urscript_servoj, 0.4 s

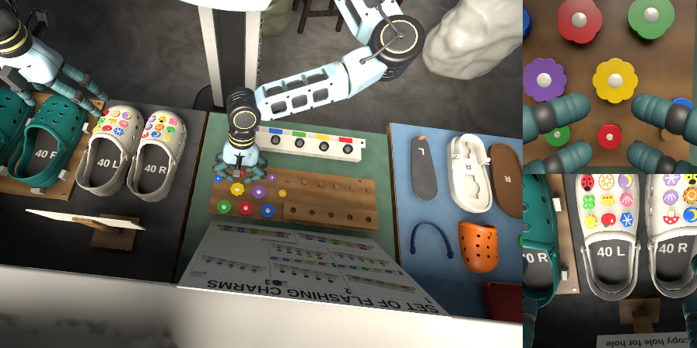R joints 106 51 -92 103 -78 98 142, 466 -211 239, 0 0 -100, 0 100 0, 112, tips 19 -66 131, 19 66 131, -19 66 131, -19 -66 131. L joints 82 42 -102 108 -122 71 -13, 498 139 34, 33 2 -94, 5 -100 -1, 23, tips 19 20 109, 19 -19 109, -19 -19 109, -19 19 109. Torso joints 636. Base. Camera 735 189 710, -36 1 -93, -15 99 6
servoj([1.8467, 0.8933, -1.6106, 1.7969, -1.3634, 1.7020, 2.4845]) # right
rq_move(0) # right
set_thumb([0.019, -0.066, 0.131]) # right
set_index([0.019, 0.066, 0.131]) # right
set_middle([-0.019, 0.066, 0.131]) # right
set_ring([-0.019, -0.066, 0.131]) # right
servoj([1.4250, 0.7246, -1.7813, 1.8863, -2.1218, 1.2306, -0.2213]) # left
rq_move(202) # left
set_thumb([0.019, 0.020, 0.109]) # left
set_index([0.019, -0.019, 0.109]) # left
set_middle([-0.019, -0.019, 0.109]) # left
set_ring([-0.019, 0.019, 0.109]) # left
set_torso([0.636])
set_base([0.000, 0.000, 0.0000])

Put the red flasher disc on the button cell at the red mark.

servoj([1.4140, 0.7226, -1.7876, 1.8793, -2.1402, 1.2157, -0.2170]) # left
set_base([0.000, 0.000, -0.0003])
